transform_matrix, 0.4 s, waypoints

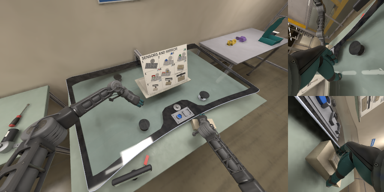R 561 -451 897, 7 -59 -80, 99 10 1, 96, tips 15 -9 124, 21 104 125, 4 103 125, -13 104 121. L 623 88 1040, 37 -21 -90, 50 87 0, 39, tips 15 -20 124, 22 -74 125, 4 -74 125, -13 -75 122. Base. Camera 234 6 1654, 60 5 -80, 8 -100 0
right matrix: -0.077 0.995 0.069 0.561 0.799 0.103 -0.593 -0.451 -0.597 0.009 -0.802 0.897; gripper: 0.096; thumb: 0.015 -0.009 0.124; index: 0.021 0.104 0.125; middle: 0.004 0.103 0.125; ring: -0.013 0.104 0.121
left matrix: -0.785 0.495 0.372 0.623 0.447 0.869 -0.214 0.088 -0.429 -0.002 -0.903 1.040; gripper: 0.039; thumb: 0.015 -0.020 0.124; index: 0.022 -0.074 0.125; middle: 0.004 -0.074 0.125; ring: -0.013 -0.075 0.122
base: 0.000 0.000 0.000

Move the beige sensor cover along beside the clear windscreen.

right matrix: -0.077 0.994 0.071 0.561 0.799 0.104 -0.592 -0.451 -0.596 0.011 -0.803 0.884
left index: 0.021 -0.075 0.125
